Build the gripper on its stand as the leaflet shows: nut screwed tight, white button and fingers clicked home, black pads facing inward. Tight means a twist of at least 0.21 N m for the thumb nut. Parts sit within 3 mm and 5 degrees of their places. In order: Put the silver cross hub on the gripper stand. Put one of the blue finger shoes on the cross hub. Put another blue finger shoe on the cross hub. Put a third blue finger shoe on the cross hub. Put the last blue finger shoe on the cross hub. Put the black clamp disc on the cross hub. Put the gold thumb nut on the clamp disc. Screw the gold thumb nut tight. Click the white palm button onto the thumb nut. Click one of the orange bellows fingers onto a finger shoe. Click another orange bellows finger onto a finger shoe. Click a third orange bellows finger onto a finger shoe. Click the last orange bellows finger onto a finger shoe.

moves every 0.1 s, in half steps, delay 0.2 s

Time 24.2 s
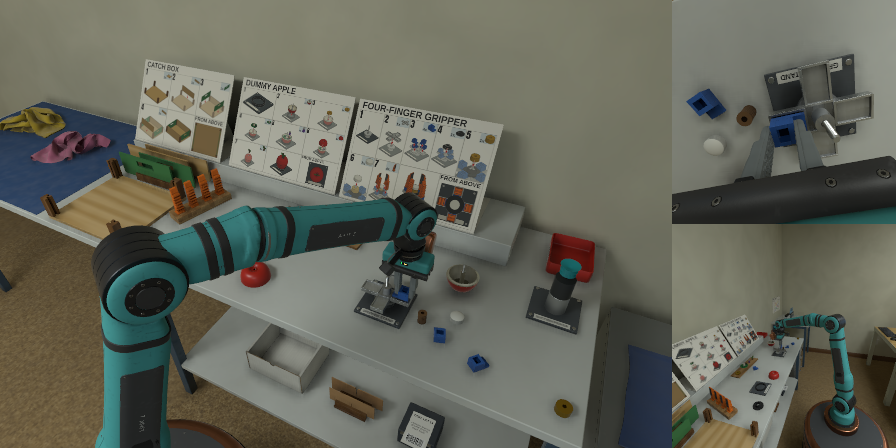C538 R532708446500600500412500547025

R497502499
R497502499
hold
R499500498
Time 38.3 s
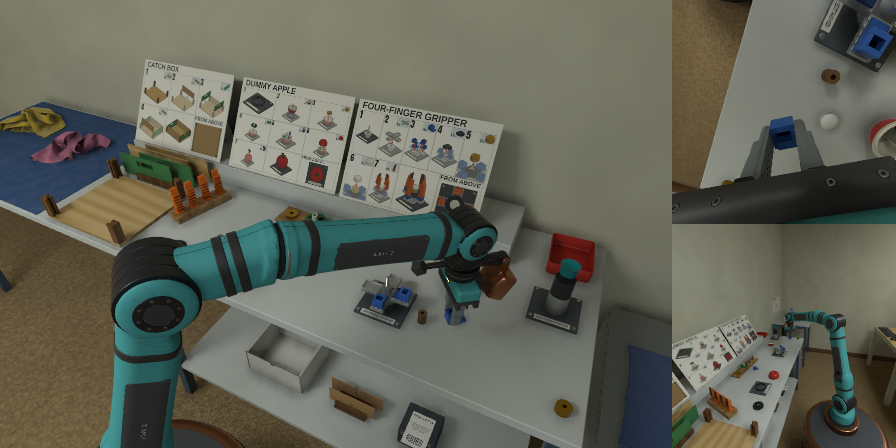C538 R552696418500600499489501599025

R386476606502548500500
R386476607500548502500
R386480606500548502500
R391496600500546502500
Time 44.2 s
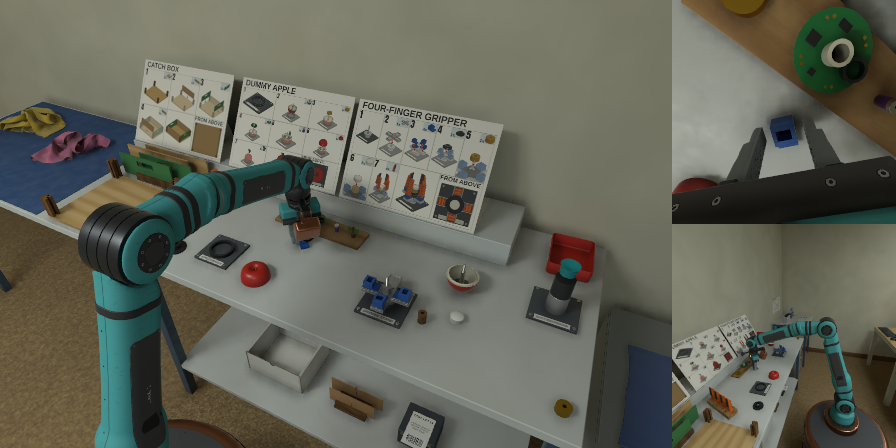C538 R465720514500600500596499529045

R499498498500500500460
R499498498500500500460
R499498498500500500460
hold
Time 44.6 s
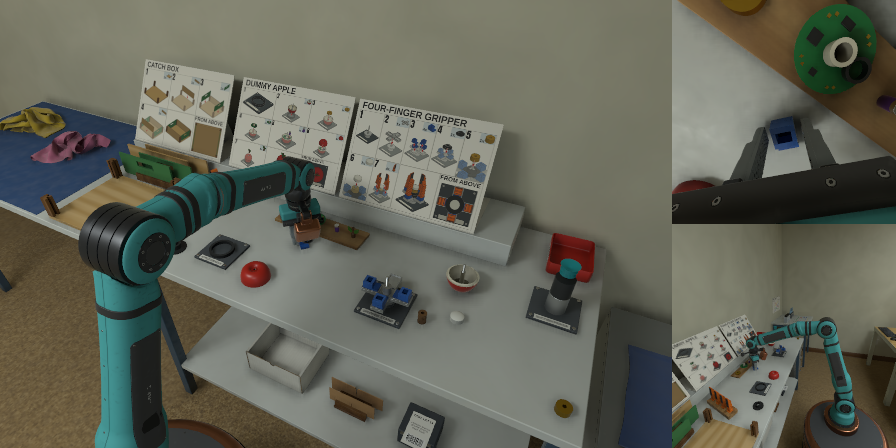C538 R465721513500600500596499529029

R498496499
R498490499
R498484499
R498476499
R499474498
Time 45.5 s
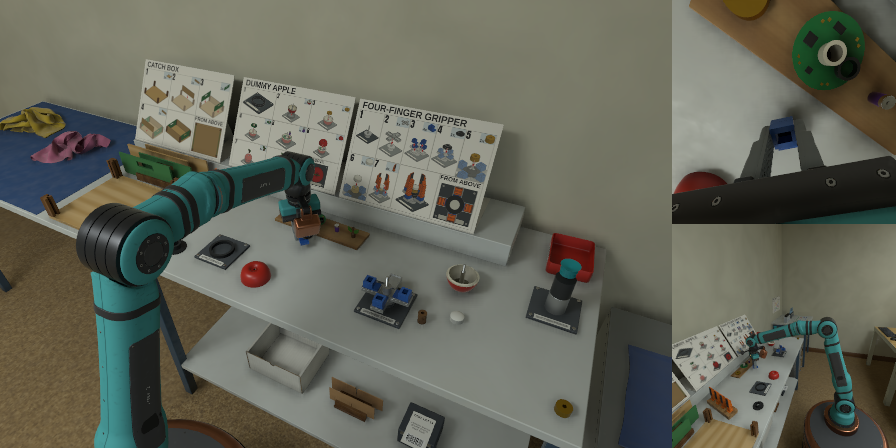C538 R465717513500600500596500529026

hold
hold
R509476490500504500500
R521452479500510500500
R540416464500516500500
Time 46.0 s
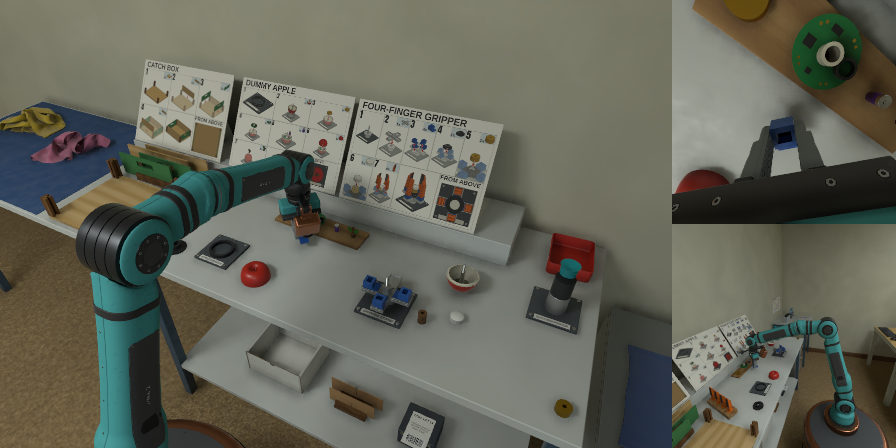C538 R465716513500600500596500529026

R556396449500522500500
R579402433500528500500
R594426418500534500500
R607458407500540500500
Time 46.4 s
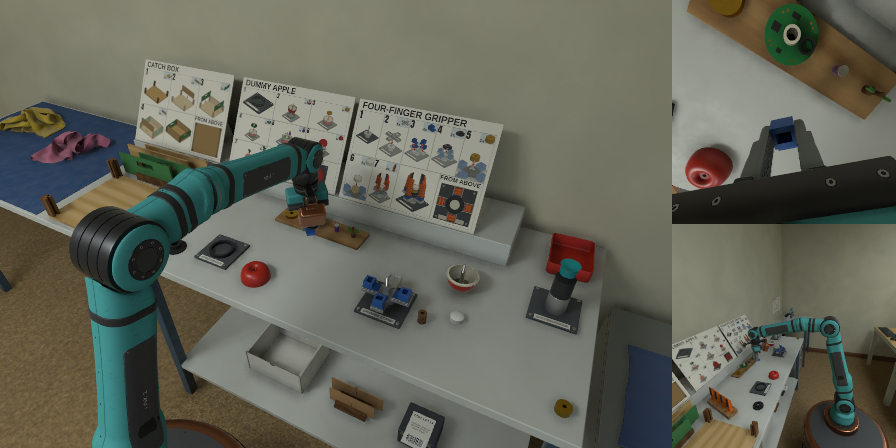C538 R473702507500600500598500519026

R614476401498542498500
R616484398498544498500
R617488400498544498500
R616488399500544500500
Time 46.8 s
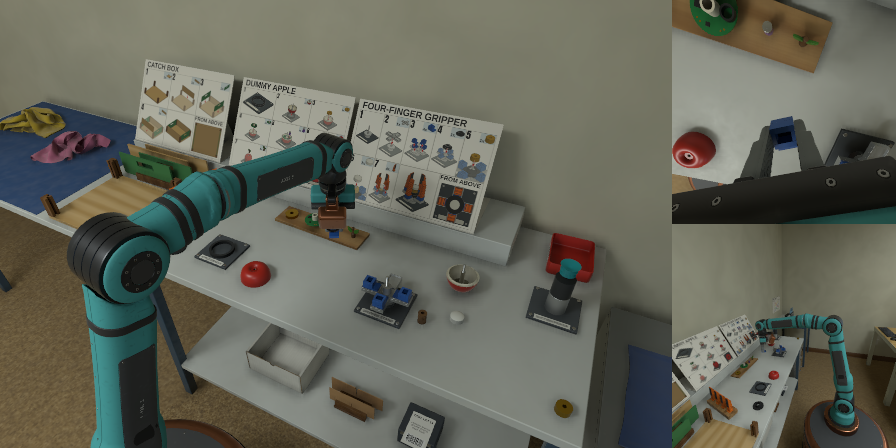C538 R492695491500600501600500495026

R619490400500544500500
R617494399500544498500
R612504403498542499500
R584538427497530499500
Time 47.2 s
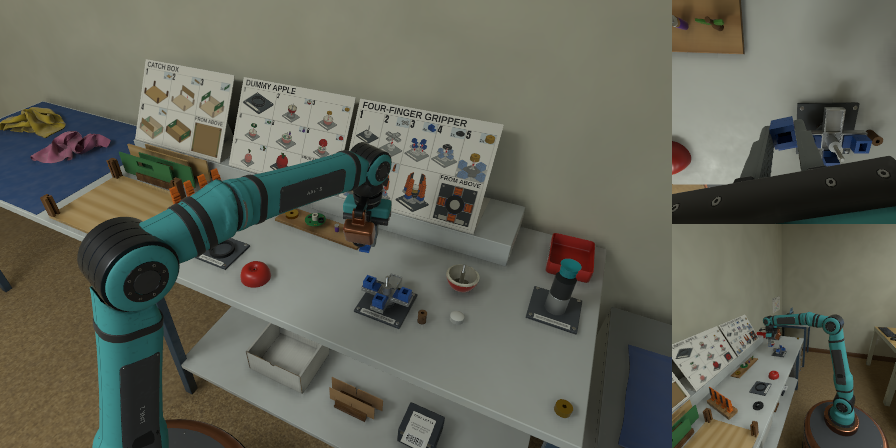C538 R513693474499600501595501469026

R552572453497518499500
R520582481499508498500
R505566493
R499534498
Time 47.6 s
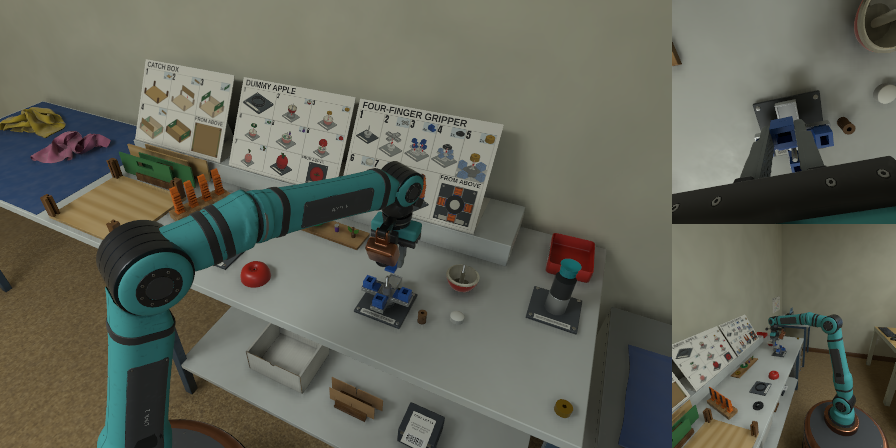C538 R527701462500600500588500453026

hold
hold
hold
hold
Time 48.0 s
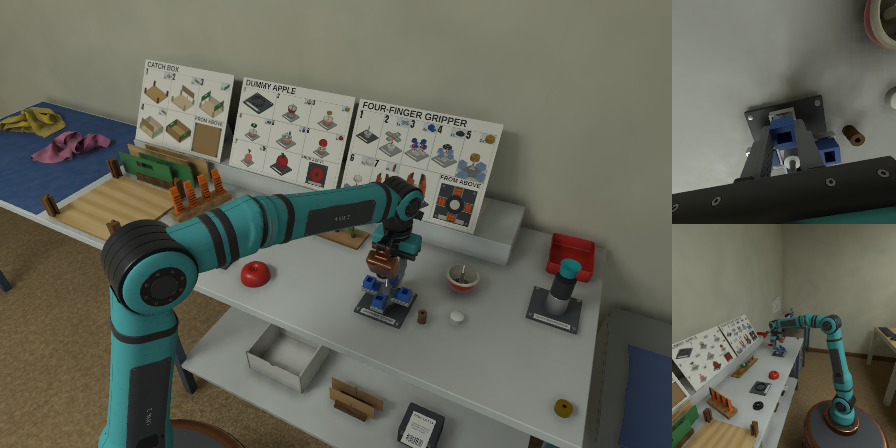C538 R528707462500600500588500452025

R498502496
R498506496
R498508496
R497506499
R497504499
R497502499
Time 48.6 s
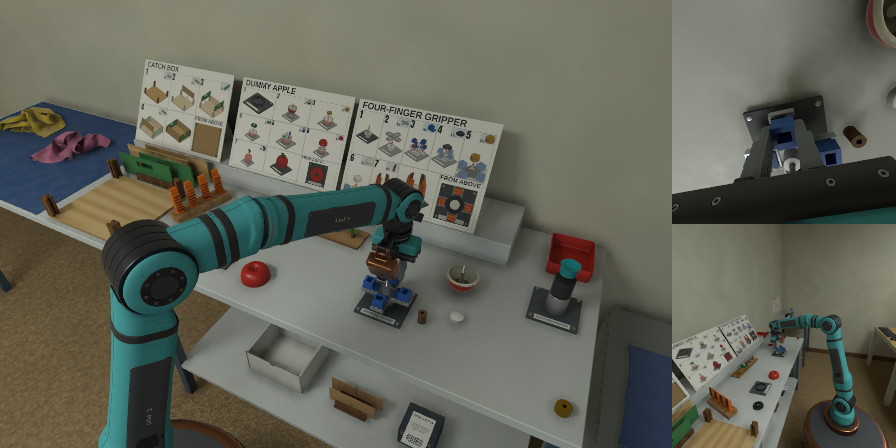C538 R528709461500600500588500452025

R499502498
R499502498
R499504498
hold
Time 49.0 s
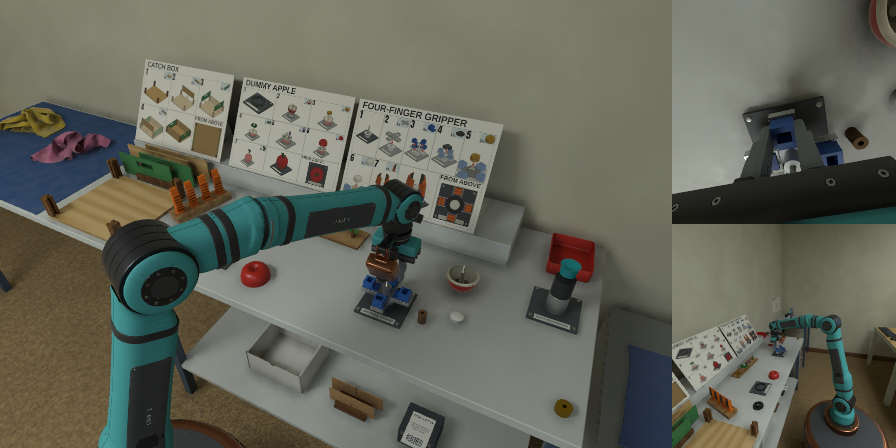C538 R528710461500600500588500452025

hold
R497498499500500500510
hold
hold
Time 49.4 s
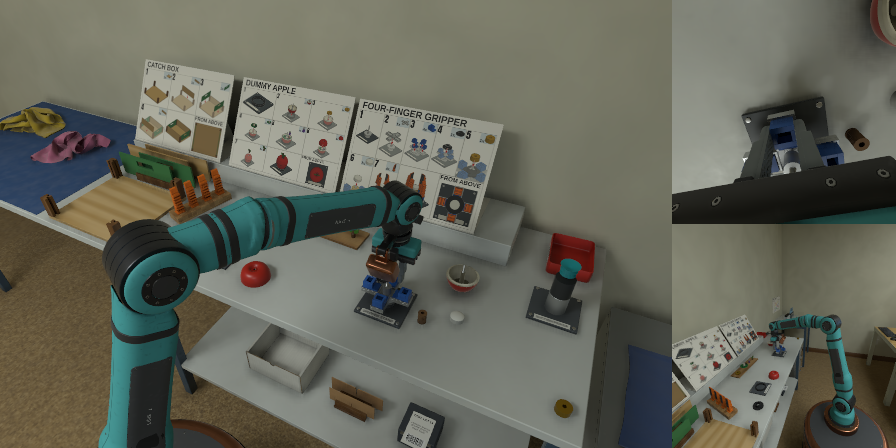C538 R528710461500600500588500452026

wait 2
R497478499
R493452499500498500500
R465432507500486500500
R428428518500472500529
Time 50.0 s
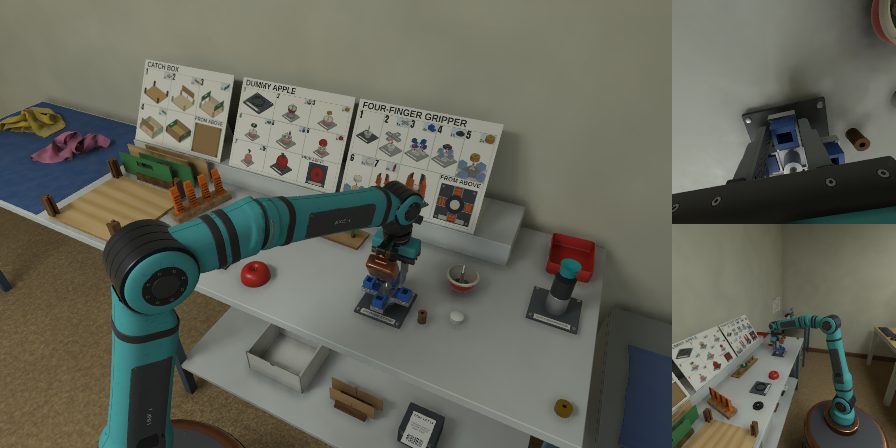C538 R528710462500600500588500452035

R391446534500456500500
R370470542500446500500
R359490544500442500500
R357496544500440500500
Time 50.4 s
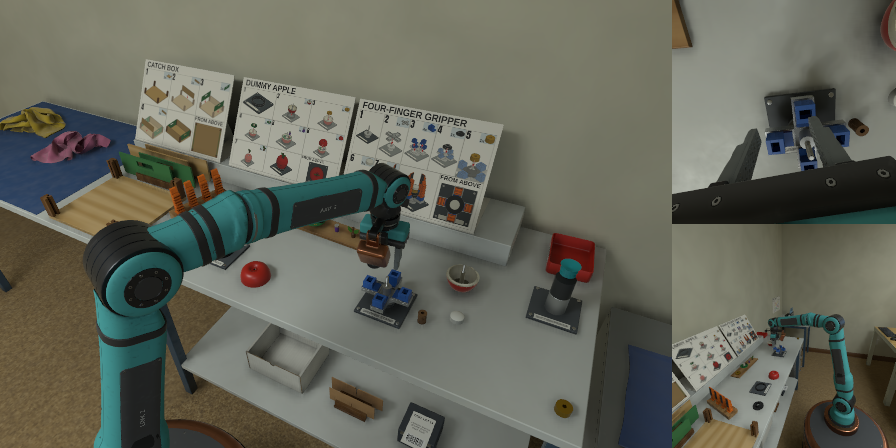C538 R518699464500600500594500465065

R353498543500440500500
R353498543500440502500
R354498545502442502500
R355498544502442502500
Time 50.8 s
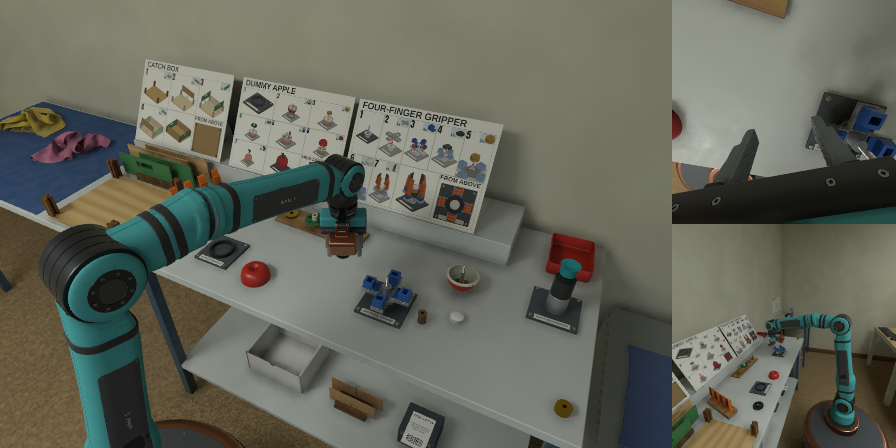C538 R493698472501600499600499500064

R355498544502440502500
R355498545499440502500
R354498545500440500500
R353498545500440500500
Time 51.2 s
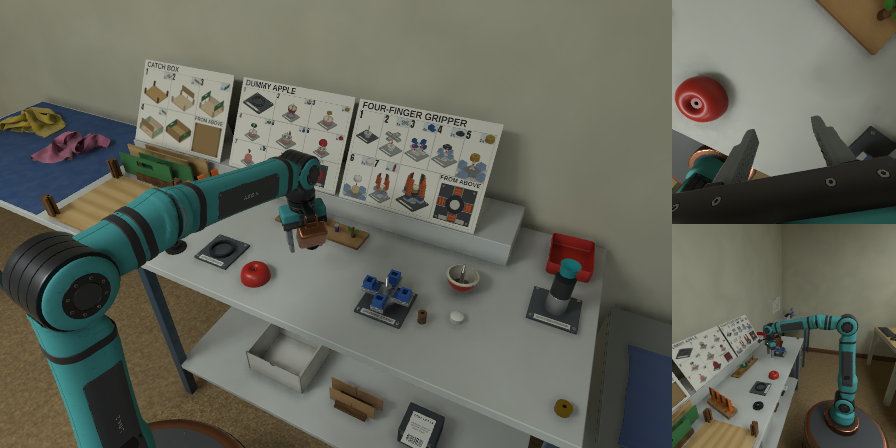C538 R468698481501600500593499536064

R352498546502440501500
R354498546500440503500
R355498544500440503500
R354498545500440503500
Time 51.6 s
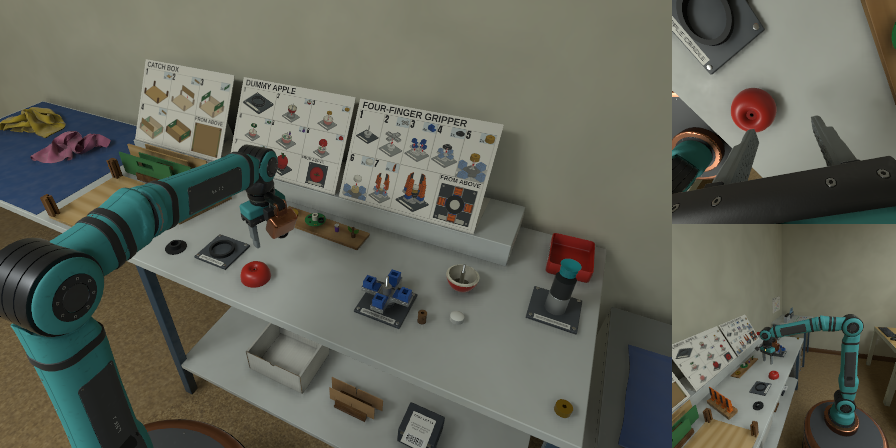C538 R442698489501600500574499567064

R354498546501440502500
R354498547501442502500
R354498545501442502500
R354500545501442502500
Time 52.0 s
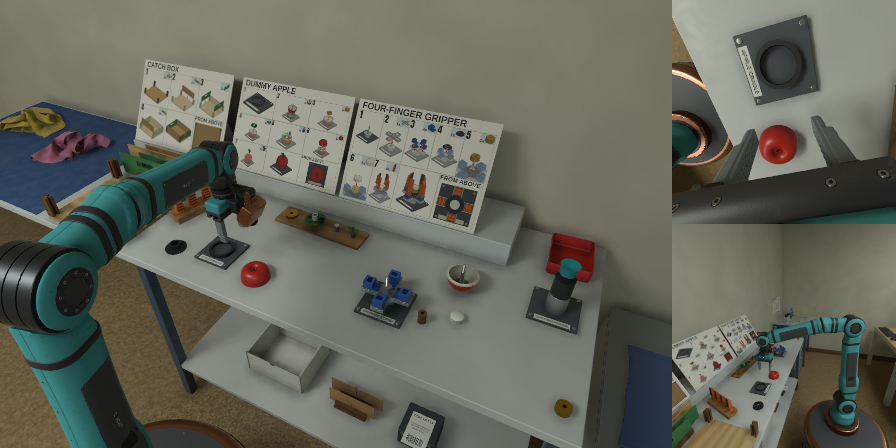C538 R417698497501600500545500589064

R355506546501440502500
R356516546500442502500
R375538538500450502500
R401560530500460502500
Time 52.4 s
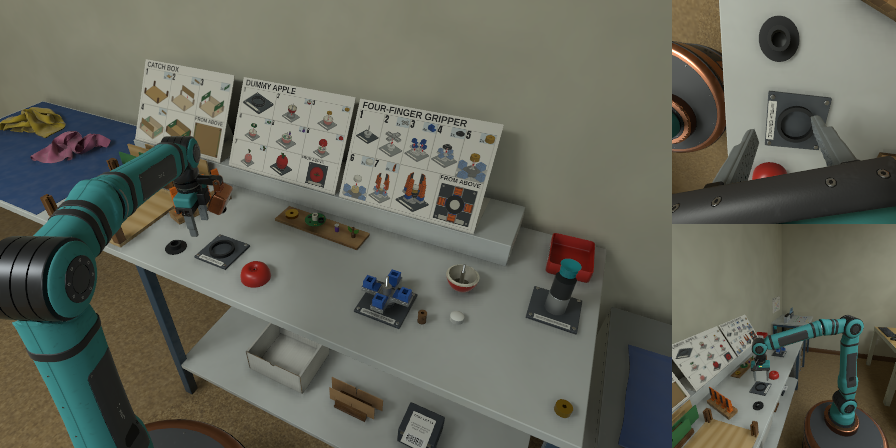C538 R392698505501600500511500599064

R433566520500472502500
R456556513500482502500
R477534506
R489514502502496500500
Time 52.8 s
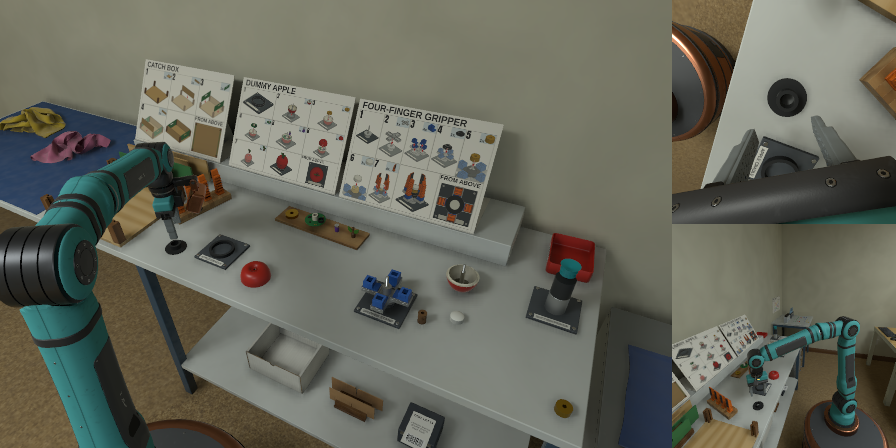C538 R373707511501600500484501599064

hold
hold
hold
hold
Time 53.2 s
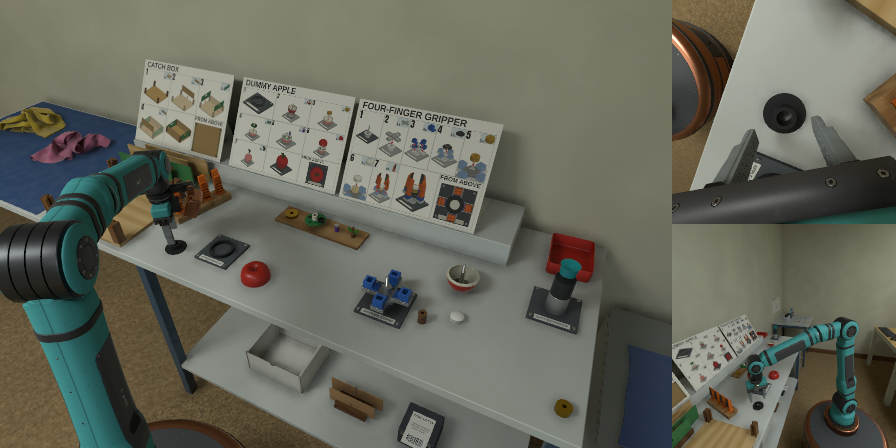C538 R370711512500600500480500598064

hold
hold
R500498500
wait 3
R498510498500500500489
R496524497
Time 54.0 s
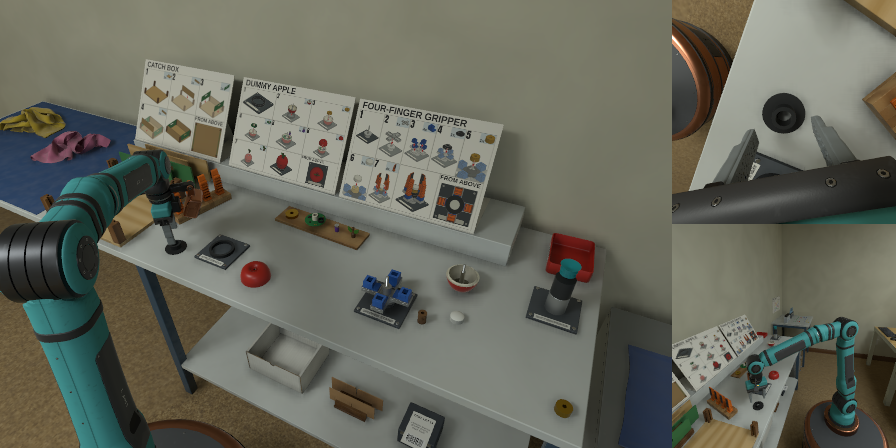C538 R370711512500600500480500598064

R496540497
R496546497
R498540498
R498530498
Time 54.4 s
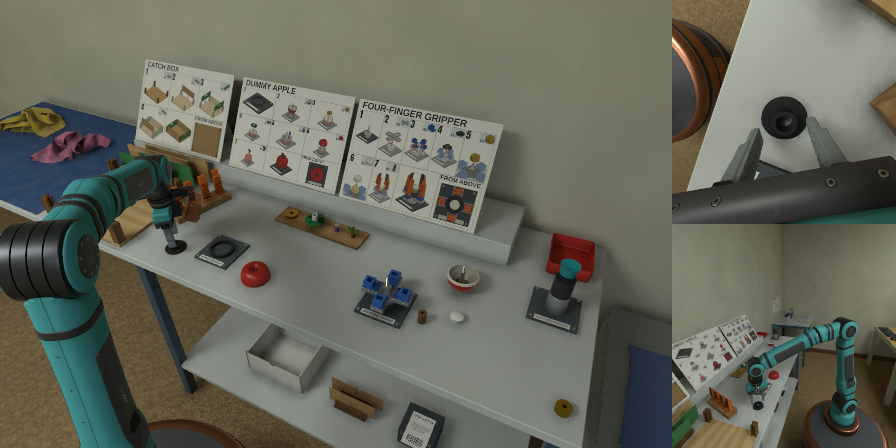C538 R370716512500600500480500598053

R500516498
hold
hold
R498498500500500500460
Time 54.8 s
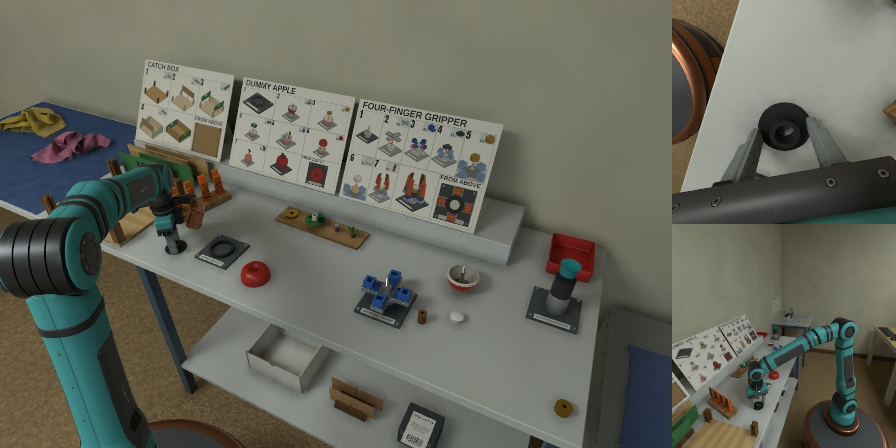C538 R370722512500600500480500598053

R498498500500500500460
R498498500500500500460
R500498498500500500490
R500496498500500500490
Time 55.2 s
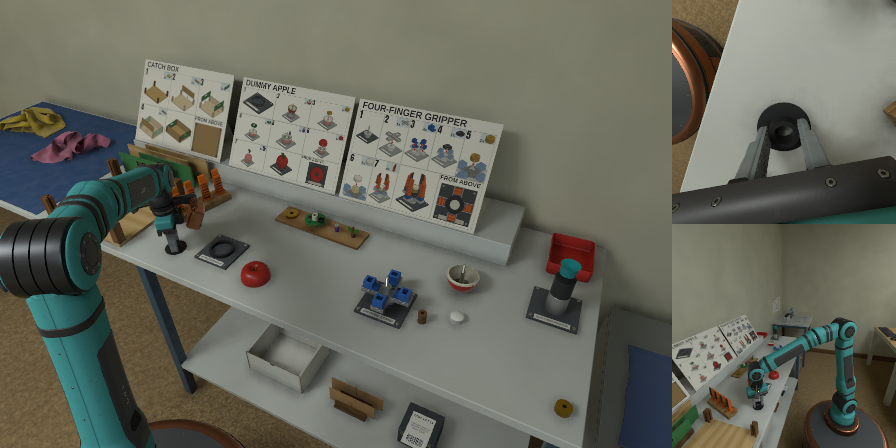C538 R370722512500600500480500598033

R500492498500500500490
R498486500
R498478500
R498474498
R498476498
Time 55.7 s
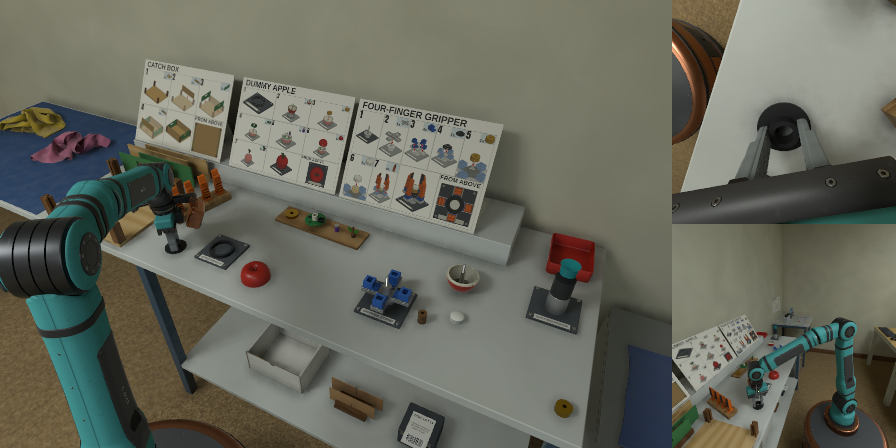C538 R370720512500600500480500598033

R498482498
hold
hold
hold
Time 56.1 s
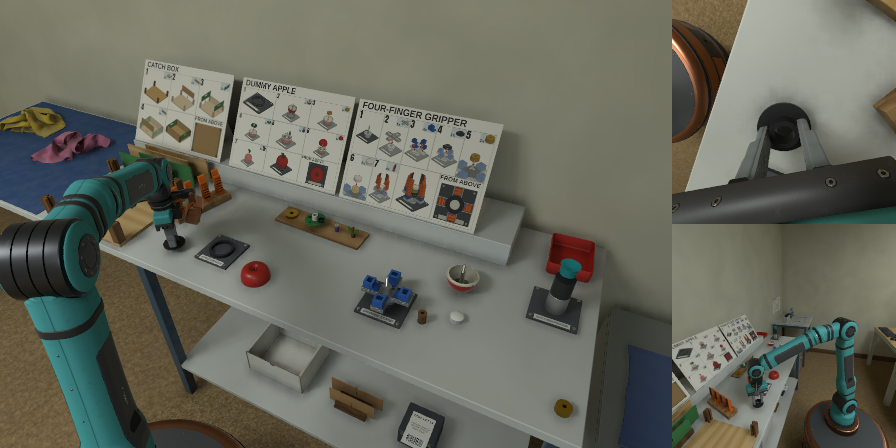C538 R370717512500600500480500598033

R514476493
R528452485
R552416476
R572398470
R598406461500498500500
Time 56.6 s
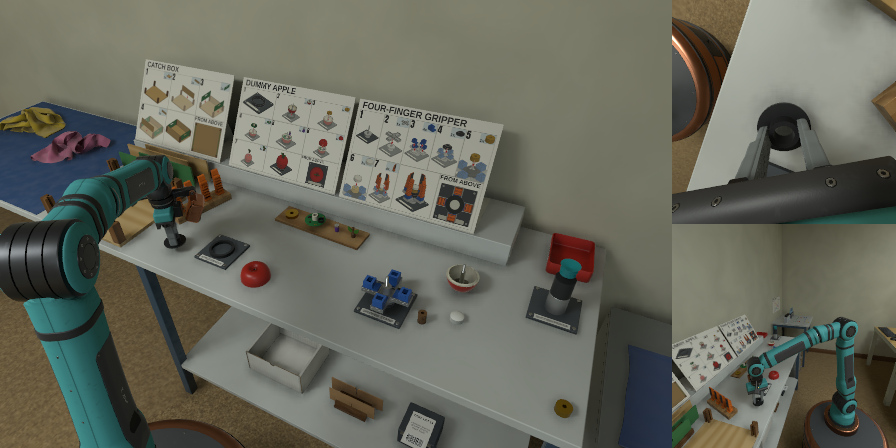C538 R372714511500600500480500598033

R618428453
R632458446
R639476442498498498500
R642486441
